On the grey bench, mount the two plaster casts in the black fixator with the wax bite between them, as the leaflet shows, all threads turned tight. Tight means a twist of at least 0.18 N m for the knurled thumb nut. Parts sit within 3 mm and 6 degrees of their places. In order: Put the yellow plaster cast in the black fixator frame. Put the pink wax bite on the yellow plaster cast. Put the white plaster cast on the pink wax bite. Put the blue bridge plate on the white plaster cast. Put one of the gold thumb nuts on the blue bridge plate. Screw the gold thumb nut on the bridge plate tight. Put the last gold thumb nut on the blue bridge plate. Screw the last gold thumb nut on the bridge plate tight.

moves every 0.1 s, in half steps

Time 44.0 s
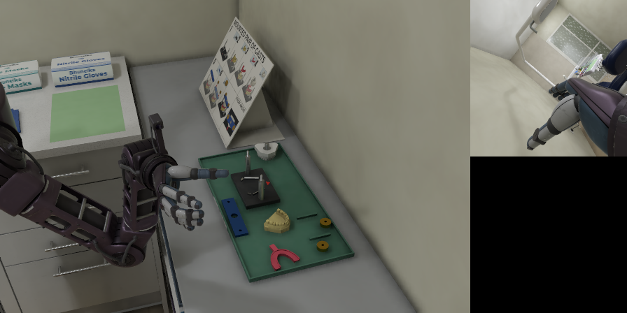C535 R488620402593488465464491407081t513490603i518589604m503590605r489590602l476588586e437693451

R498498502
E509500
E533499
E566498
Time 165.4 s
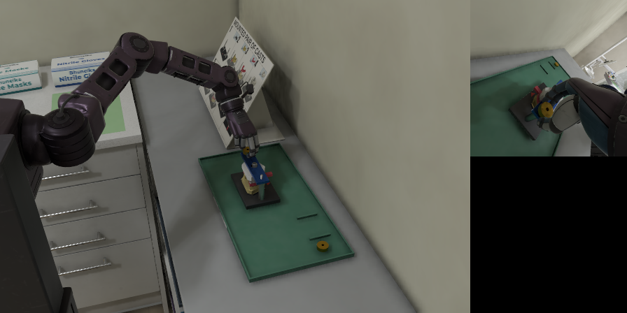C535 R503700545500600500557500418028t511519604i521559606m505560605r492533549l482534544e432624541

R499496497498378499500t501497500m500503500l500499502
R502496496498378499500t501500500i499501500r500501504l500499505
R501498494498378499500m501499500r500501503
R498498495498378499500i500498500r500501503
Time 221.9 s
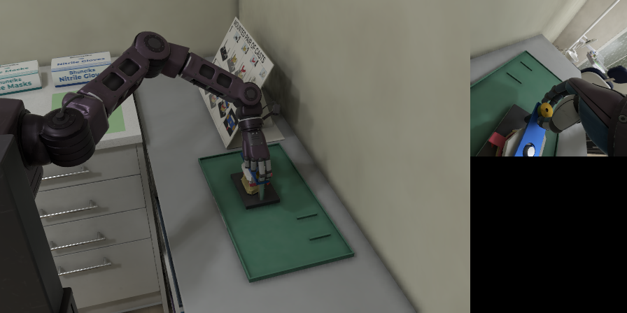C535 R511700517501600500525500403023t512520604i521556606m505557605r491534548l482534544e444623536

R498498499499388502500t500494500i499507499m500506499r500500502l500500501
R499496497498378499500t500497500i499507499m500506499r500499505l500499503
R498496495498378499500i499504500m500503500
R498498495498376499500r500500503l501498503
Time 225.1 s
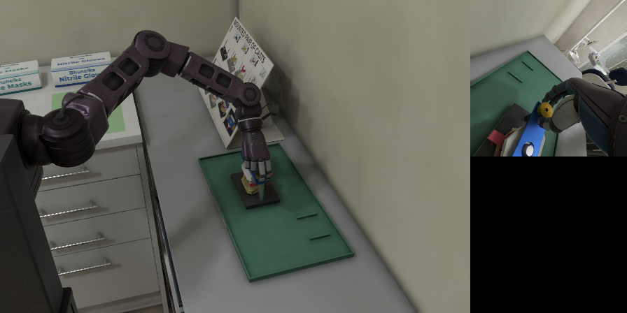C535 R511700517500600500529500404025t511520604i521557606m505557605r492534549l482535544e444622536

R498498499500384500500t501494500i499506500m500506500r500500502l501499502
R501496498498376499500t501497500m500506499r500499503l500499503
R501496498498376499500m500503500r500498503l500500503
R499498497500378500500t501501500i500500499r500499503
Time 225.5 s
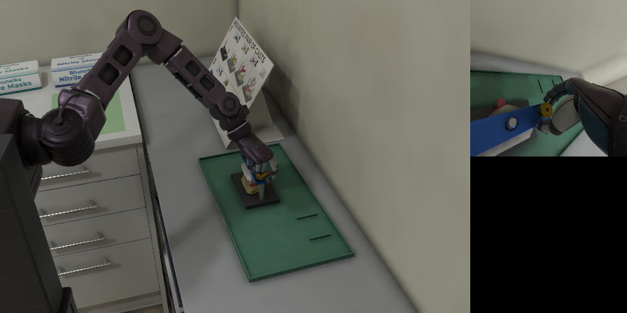C535 R511700517500600499589499453035t512515604i520563606m505563605r492533552l482534547e443608532

R498498499500378500500i500499500m500499500l500500501
R498500499500378500500r500501503l501499502
R496500500500378500500e598464388
R496500500502378501500t500504500i500495500m500495500l500499502
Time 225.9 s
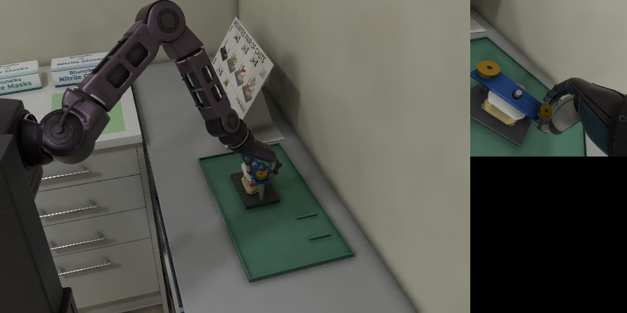C535 R511699518500600499594500533034t513516604i520562605m505563605r492533555l482533549e459597515

R496500498502380501500i500494500
R496500498502386501500t500504500m500495500e565508408
R496500498500422500500t500504500i500494500m500495500
R496500498500464500500t500499500i500494500m500495500
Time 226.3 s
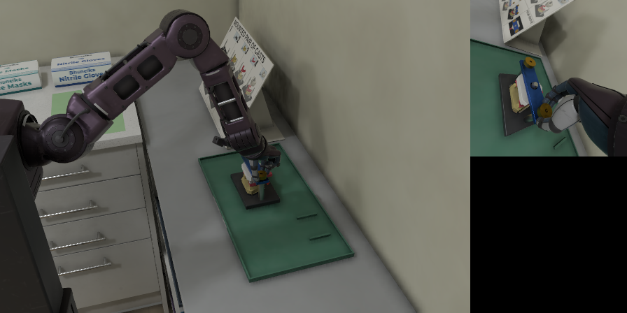C535 R511699517501600500550500587025t513520604i520557606m505557605r492533556l482533550e471596498

Ri500499500m500495500
Rt500506499i499497499m500499499r500500499
Rt501513498i499494498m500496498r500500498l501500498
R496500498499518502500t501518496i499491497m500494497r500500497e489504526
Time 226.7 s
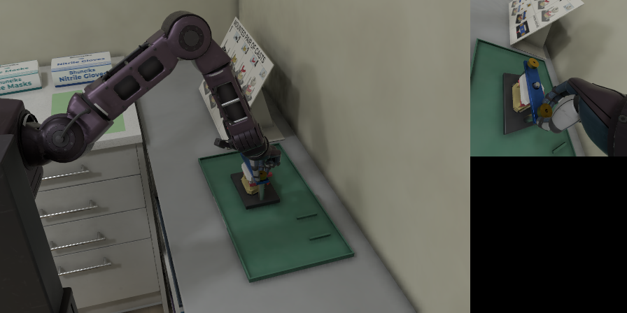C535 R511700518501600500546500589022t513520604i520555606m505556605r492533555l482533550e472597497

R497500501500558500500t501515496m500492497e468502558
R497500501500592500500t501516496i498489497m499491497r500500498l501500498
R497498501500608500500r500500498
R498498499500610500500t502516495i498490497r500500498l500500498
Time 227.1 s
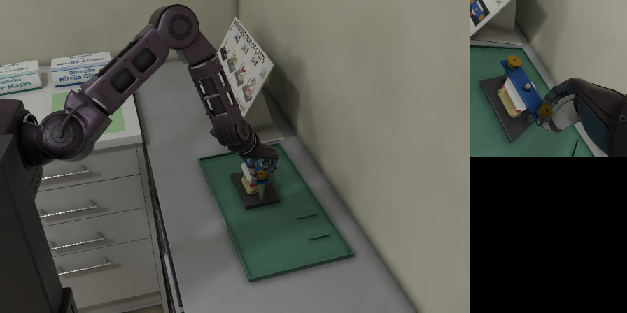C535 R511700518500600500584500554021t512521604i520554606m505555605r492533552l483533547e463597510

R496498498501612498500t503516495r500500498l500500498
R496500498501612498500
R496498498500610500500r500500498l500500498
R496498498500610500500
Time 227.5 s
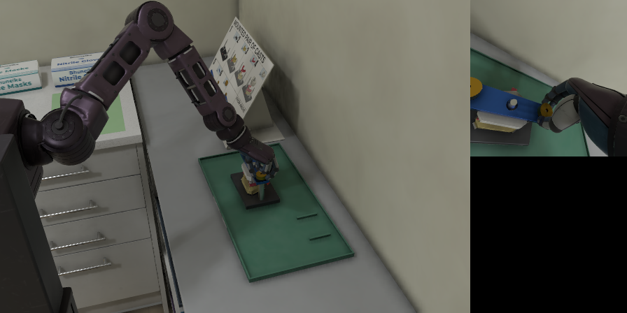C535 R511700517500600500598500482020t513522604i520555606m504555605r492533550l482533545e448603527

R498498499500612500500e448570558
R497498501500612500500r500501499l500501499
R497500503500610500500
R496498500500590500500t501509498i499494498m500495498
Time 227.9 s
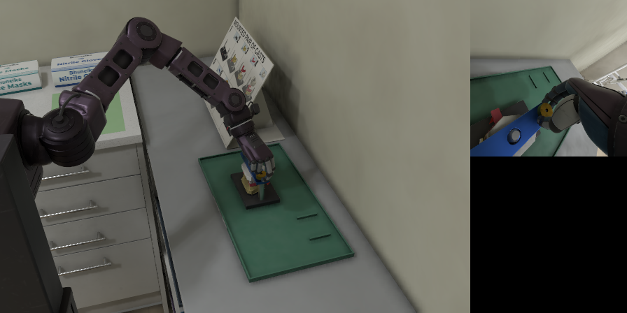C535 R511700517500600500566500425020t513522604i520555606m504555605r492534549l482533544e441617536

R496498500500552500500t501500500i500499500m500499500r500499500l500499500
R497498501500496500500t500497500i500501500m500501500
R497498501500436500500t500495500i500503500m500503500
R498498499500396500500t500493500i499507499m500506499r500500502l500500501
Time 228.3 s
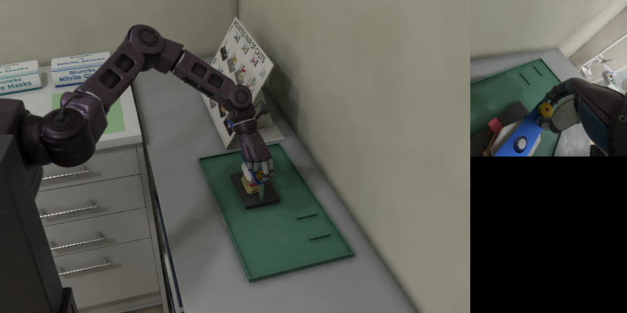C535 R511700517500600500553499415025t513519604i521557606m504557605r492533549l482533544e440618537

R499498497500378500500t500496500i499507499m501506499r500500502
R501498498500376500500m501505499r499501504l500500503
R501498498500376500500t499501500i500501500m501502500
R498498499500376500500r500500502
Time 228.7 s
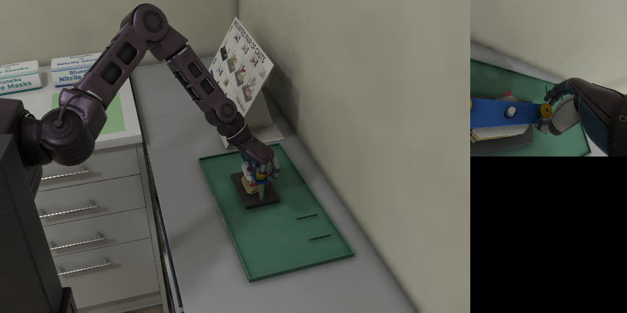C535 R512700517500600499598500480036t513515604i520564605m505563604r492534552l482533546e448603527

R496498500500374500500m500499501r500500502l501500501
R493500501502376501500t500505500i500496500m500496500r500500503l501500503
R493500501502376501500i500496500m500496500e593482375
R493500501502396501500i500496500m500495500
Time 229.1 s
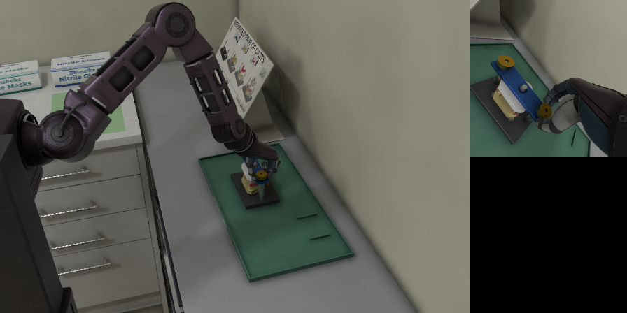C535 R512699517500600499581500559029t513519604i520560605m505560605r492533555l482532549e465596507

R494500499502438501500t500499500i500496500m500496500l500500501
Rt500498500i500496500m500496500
Ri500496500m500495500
R495500502t500500501i500499500m500501500
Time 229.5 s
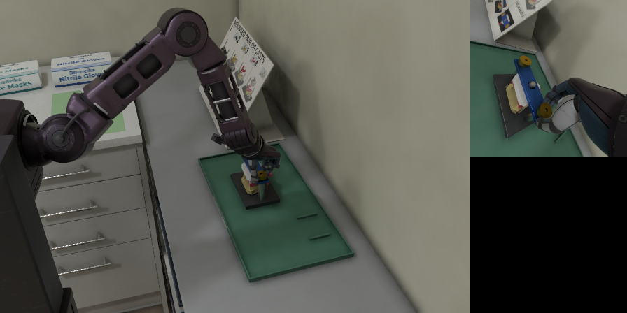C535 R511700517500600500562500578026t513518604i520557605m505556605r492534556l482532550e470596499

Rt500507499i500498499m500498499r500500499l500500499
Rt501513498i499495499m500495498r500500497l500500498
Rt501516495i499493498m500492497l501500498
R497498501500518500500t501514496i499493498l501500498e489504524
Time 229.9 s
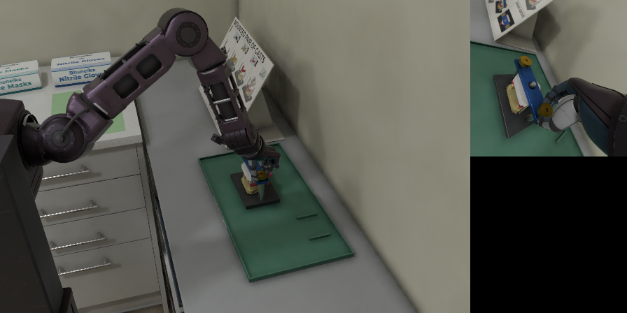C535 R511700517500600500562500578022t513522604i520556605m505556605r492534553l482532548e470596499

R497498501500554500500t501515496i499491498m499491497r500500498l501501498
R497498501500584500500r500500498
R497498501500598500500t502515496r500500498l500500498
R497498501501602498500r500500498l500500498
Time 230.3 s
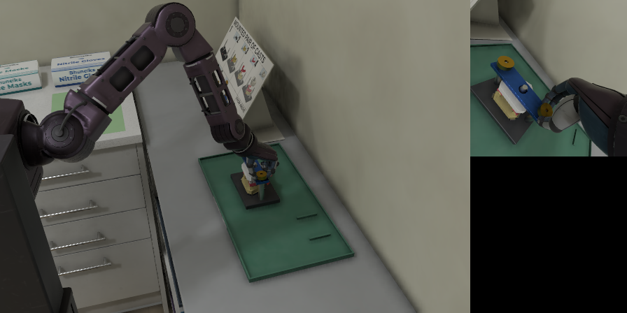C535 R511700517500600500591500541021t512522604i520555605m505555605r492534551l483533546e461597513

R498498499499602497500
R498498499498602499500r500500498l500500498
R498498499500602500500
R498498499500600500500
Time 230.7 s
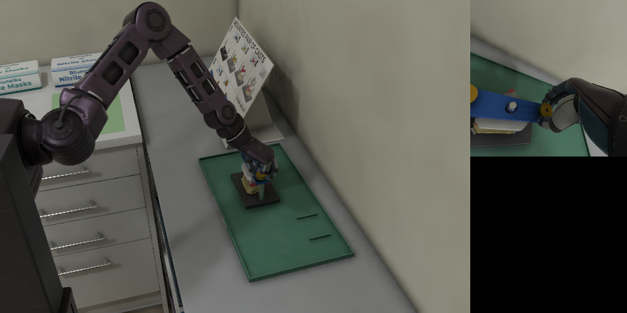C535 R511700517500600500596500473021t513522604i520555605m505555605r492533549l482533544e446604529

R497498501501602498500r500501499l500501499e456568550
R497498501500600500500
R496498500502600501500
R496498500500582500500t501508498i499495499m500495499e515560511
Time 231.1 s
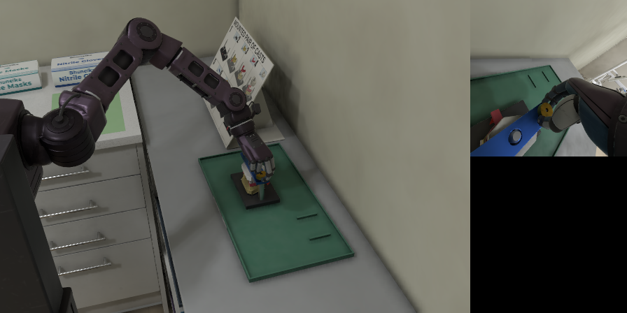C535 R511700517500600500557500418021t513522604i520556605m504556605r492534548l482534543e441617536

R496498500500546500500t500501500i500499500m500499500r500499500l500499500
R496498500500496500500t500497500i500502500m500501500
R498498499500442500500t500495500i500503499m500503499
R498498499500404500500t500494500i499506499m500505499r500500501l500500501
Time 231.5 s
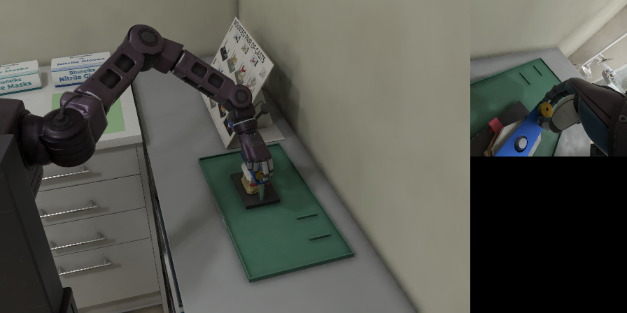C535 R511700518501600500552500415026t512520604i521558606m504558605r492533548l482533543e441619537

R499498497500388500500t500496500m501505499r500500502l500501503
R499498497497386501500m501504500r500501504l500500504
R500498496498386499500i500501500m501501500r500500504l500500503
R498498499500386500500r500499503l501498503
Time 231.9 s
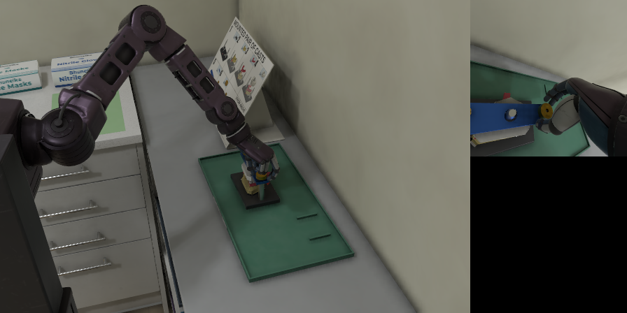C535 R512700518500600499596499473034t512516604i520563605m505563605r492534552l482533547e446604529

R496500500502388501500r500500502l501499502
R496500500500388500500t500505500i500496500m500496500r500500503l500500503e592464396
R496500498500388500500t500504500l500501502
R495500498500406500500t500504500m500496500
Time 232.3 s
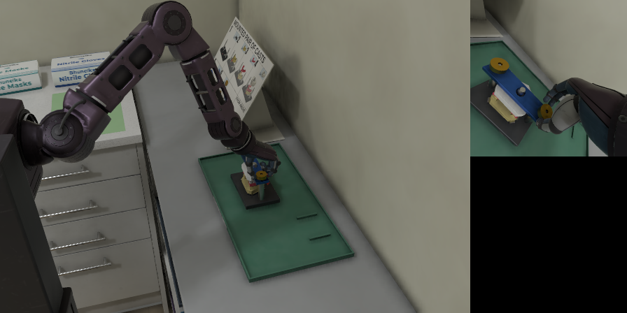C535 R511700518501600499588500547029t513519604i520560605m506560605r492533555l482533550e463596510

R495502498502446501500t500499500i500496500m500496500
R496500498m500496500
Ri500496500m500496500
Ri500496500m500501500
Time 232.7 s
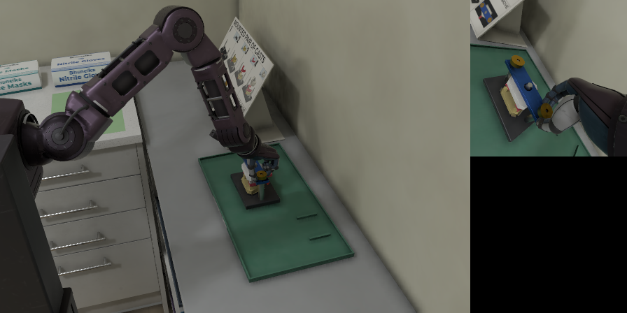C535 R511700518500600500574500567026t512518604i520556605m506557605r492533556l482533550e468595503

Ri500496500
Rt500501500i500501500m500499500
Rt501507499i499498499m500495499r500501499l500500499
Rt501515497i499494498m499492498r500500498l500500498
Rt502522494i498489497m499488496r500500497
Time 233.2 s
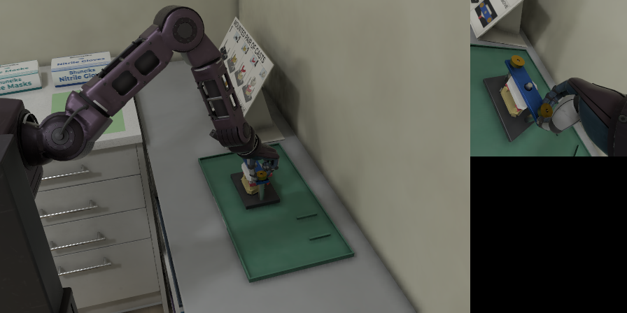C535 R511700518500600500575500567022t513521604i520555605m506556605r492534555l482533549e468595503

Rl501500498
Rt501516495r500500498l501500498
Rt501516495r500500498
Rm500490496r500500498l500500498
Rt501518494m500489496r500500498l500500498
Rt501520494i499490497r500500498
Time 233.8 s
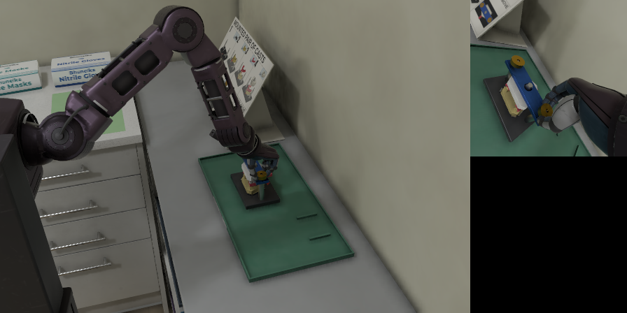C535 R511700518500600500575500567021t513522604i519554605m505556605r492533551l482533546e468595503

R498498499500514500500t501517495i499491497m500490496r500500498l500500498
R498498499500534500500r499501498
R498498499500550500500l500501499
R498498499500556500500t501519494m499489496l500501499
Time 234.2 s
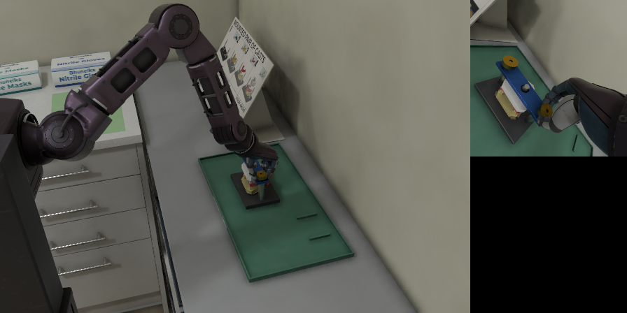C535 R511700518500600500583500555021t512522604i520554605m506556605r492534549l482533544e464596509

R496500498500556500500t501517495i499492498m499490496r500501499
R496498498500556500500t502517495l500501499
R496498498500544500500m499489496r500501499
R496498498500524500500t505518494i498491497m499488495r500501499
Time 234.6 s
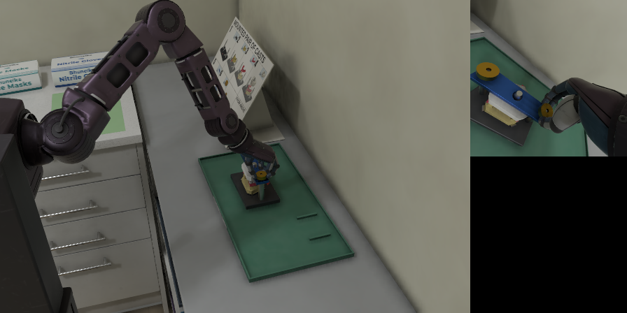C535 R511700518500600500598500518020t510522604i521554605m505556605r492535548l482535543e456598519

Rt506520494i498490497m499487495
Rt507523492i498489496m499485494
Rr500501500
R496498498500504500500t506524491i497488496
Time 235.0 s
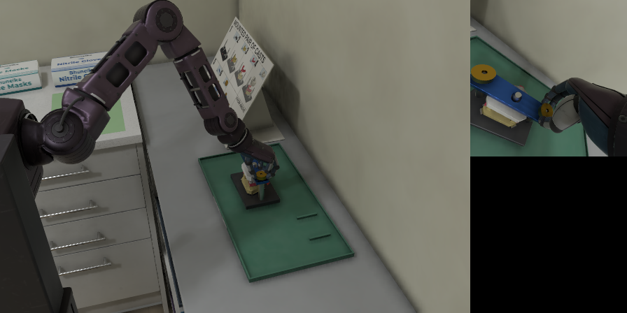C535 R511700518500600500599500514019t511523604i521554605m504556605r492536547l482535543e455599520

R498498499500522500500
R498498499500542500500
R498498499498554499500
R498498499498552499500
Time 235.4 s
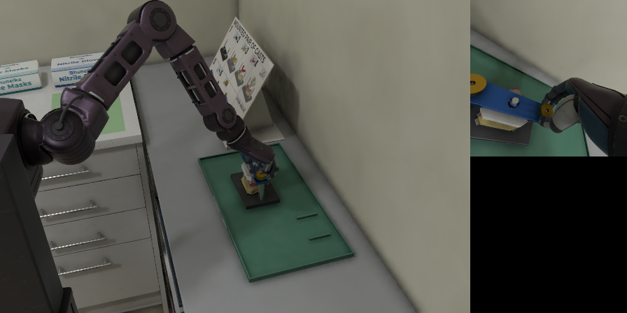C535 R511700518500600500600500491019t510523604i520554605m504556605r492536547l482535543e450601525

R496498498500534500500t508523491
hold
hold
hold
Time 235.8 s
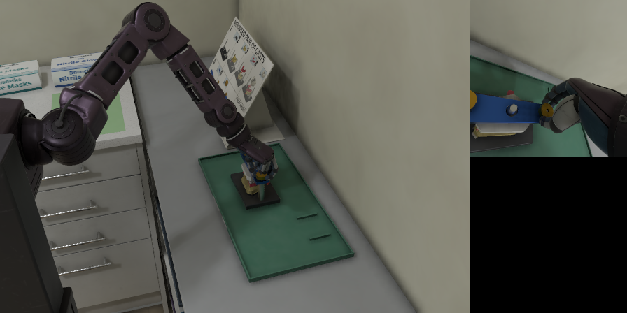C535 R511700518500600500597500476019t510523604i520554605m504556605r492536547l482535543e447603528

R496498498500516500500
R496498498500530500500
R496498498500526500500
hold
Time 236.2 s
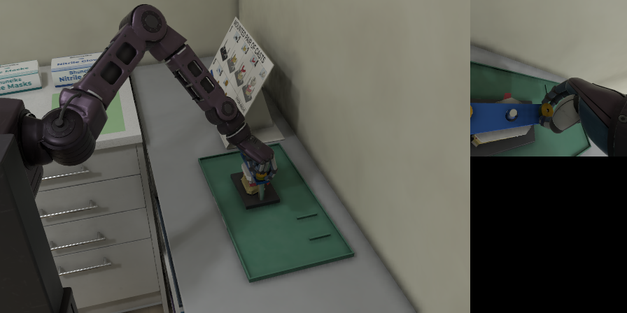C535 R511700518500600500593500463019t510523603i520554605m504556606r492536547l482535543e444606531

R497498497500504500500t509523491i497487495m500485493
hold
hold
Rt505512497i499493498m501492497
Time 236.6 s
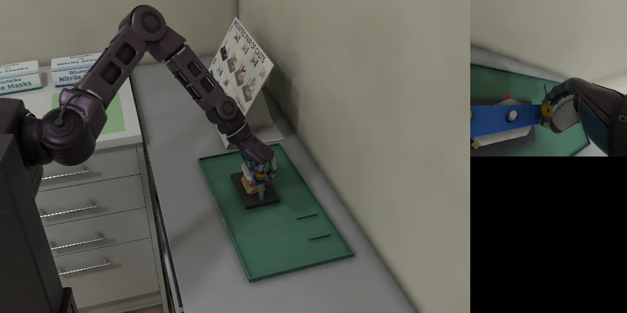C535 R511700518500600500592500462019t510523604i520554605m504556605r492536547l482535543e444606531

Rt499500500i501500500m500500501
Rt500498500i500502500m500502500
Rt500496500i500504500m499504500
Rt501493500i500508500m500507499r500500501l500500501
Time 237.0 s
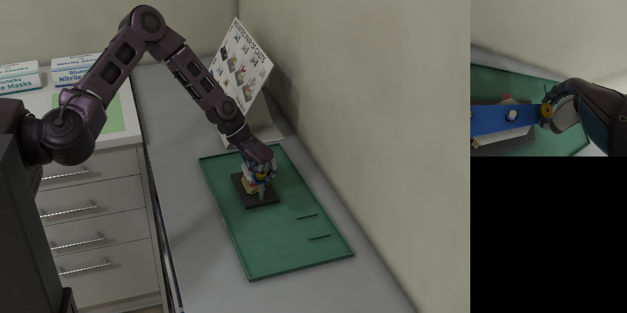C535 R511700518500600500592500462023t510521604i521556605m504558606r492536547l482535543e444606531

Rt502493500i499509500m501507499r500500503l501498502
Rt502496501i499507500m501503500r500498505l500498504
Ri499502500r500499503l500499503
Rr500498505l500500502
